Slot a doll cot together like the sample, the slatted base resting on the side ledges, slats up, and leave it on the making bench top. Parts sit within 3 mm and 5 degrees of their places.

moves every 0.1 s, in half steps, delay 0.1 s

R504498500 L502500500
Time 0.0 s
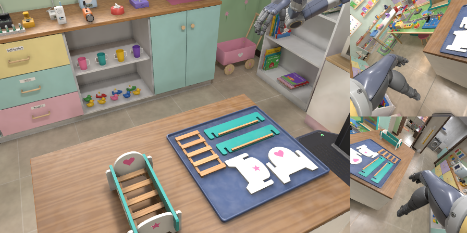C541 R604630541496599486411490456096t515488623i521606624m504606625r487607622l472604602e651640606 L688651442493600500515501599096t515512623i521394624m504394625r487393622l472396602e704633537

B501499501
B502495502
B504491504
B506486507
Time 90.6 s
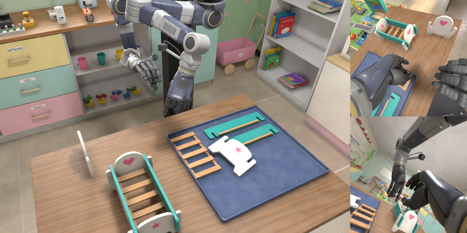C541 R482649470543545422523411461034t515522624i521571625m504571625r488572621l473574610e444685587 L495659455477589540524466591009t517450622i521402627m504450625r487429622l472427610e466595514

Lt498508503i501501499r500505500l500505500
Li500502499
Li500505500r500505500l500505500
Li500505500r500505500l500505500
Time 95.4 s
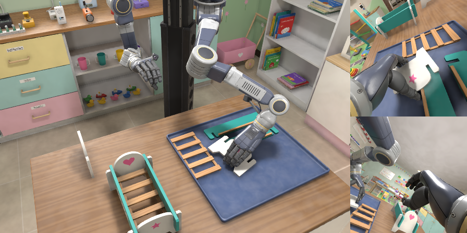C541 R482649470543545422523411461034t515522624i521571625m504571625r488572621l473574610e444684587 L558702431488598514576500564096t515512623i521394624m504394625r488393622l472397603e523626468

L498500502
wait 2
Lt500496501i500505501m500506500r500505500l500502501
hold
L500496502t500496501i500503501r500504500
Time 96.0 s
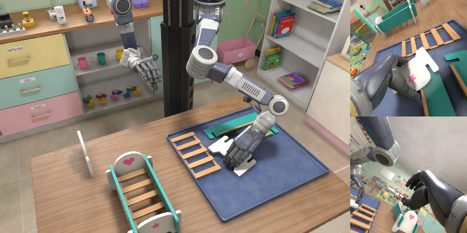C541 R482649470543545422523411461034t515522624i521571625m504571625r488572621l473574610e444684587 L558703431489598514576500565096t515511623i521395625m504395625r488394622l473398604e523626468

Lt500493502i500503501m500500501r500506500l499502501
Lt500488503i500506502m500500501r500505500
Lt500487503m500501501r500501500
Lt499485503i500507502m500502500r500501500
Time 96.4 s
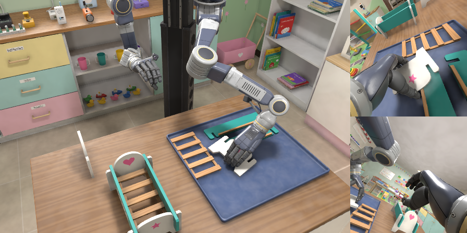C541 R482649470543545422523411461034t515522624i521571625m504571625r488572621l473574610e444684587 L558702431489598514576500565096t516510624i521398625m504398626r488399622l472404606e523626468

Lt499482503i500510502m500504500r500503501
hold
Lt500482503i500511502
Lt500483502i500510502
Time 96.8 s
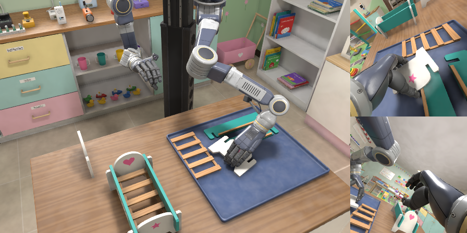C541 R482649470543545422523411461034t515522624i521571625m504571625r488572621l473574610e444684587 L558702431489598514576500565095t515508624i521398625m504398626r487398622l472404607e523626468

Lt500484502i500509502r500503501
Lt500486502i500508502
Lt500481503i500511503m500505500
Lt500480503i500512503
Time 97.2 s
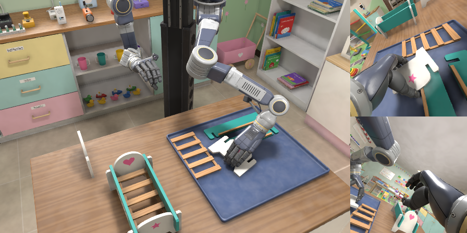C541 R482649470543545422523411461034t515522624i521571625m504571625r488572621l473574610e444684587 L558703431489598514576500565094t515507624i521398625m504398626r487398622l472404607e523626468

hold
hold
L498496502
L498494502
L498488502
